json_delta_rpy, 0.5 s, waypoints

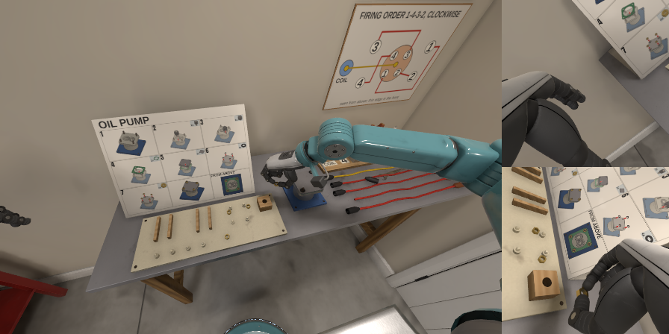R 471 -177 80, 0 0 -100, 69 73 0, 2, tips 18 34 106, 19 58 107, 6 45 63. L 398 410 151, 0 0 -100, -100 0 0, 96, tips 15 12 123, 21 -106 124, 4 -106 125. Base. Head -14 44. Camera 169 -20 480, 69 -18 -70, -25 -97 0

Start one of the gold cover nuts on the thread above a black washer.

{"right": {"position": {"x": 40.1, "y": -79.8, "z": -1.8}, "rotation": {"roll": 0.3, "pitch": 0.0, "yaw": 10.0}, "grip": 0.00, "thumb": {"thumb_x": 0.2, "thumb_y": 4.5, "thumb_z": -2.2}, "index": {"index_x": 0.9, "index_y": -5.0, "index_z": -2.5}, "middle": {"middle_x": 0.0, "middle_y": 0.0, "middle_z": -0.1}}, "left": {"position": {"x": -0.1, "y": 0.1, "z": -0.1}}}
